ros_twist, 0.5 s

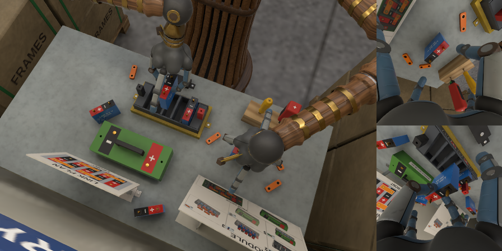R 585 18 1052, 34 0 -94, 1 100 0, 20, tips 0 -19 178, 115 0 177, 0 20 178, -116 0 177. L 673 357 988, -21 1 -98, -7 -100 0, 115, tips 0 67 179, 146 0 157, 0 -68 179, -146 0 157. Base. Camera 946 238 1897, -29 -12 -95, -38 92 0

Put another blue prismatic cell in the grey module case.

right_twist: {linear: {x: 0.002, y: 0.000, z: -0.112}, angular: {x: 0.00, y: 0.00, z: 0.00}}
right_gripper: {position: 0.005}
right_thumb: {thumb_x: 0.000, thumb_y: 0.000, thumb_z: 0.000}
right_index: {index_x: 0.000, index_y: 0.000, index_z: 0.000}
right_middle: {middle_x: 0.000, middle_y: 0.000, middle_z: 0.000}
right_ring: {ring_x: 0.000, ring_y: 0.000, ring_z: 0.000}
left_twist: {linear: {x: 0.000, y: -0.001, z: -0.092}, angular: {x: 0.00, y: 0.00, z: 0.00}}
left_gripper: {position: 0.112}
left_thumb: {thumb_x: 0.000, thumb_y: -0.007, thumb_z: 0.000}
left_index: {index_x: 0.000, index_y: 0.000, index_z: 0.000}
left_middle: {middle_x: 0.000, middle_y: 0.007, middle_z: 0.000}
left_ring: {ring_x: 0.000, ring_y: 0.000, ring_z: 0.000}
cmd_vel: {linear: {x: 0.000, y: 0.000}, angular: {z: 0.000}}
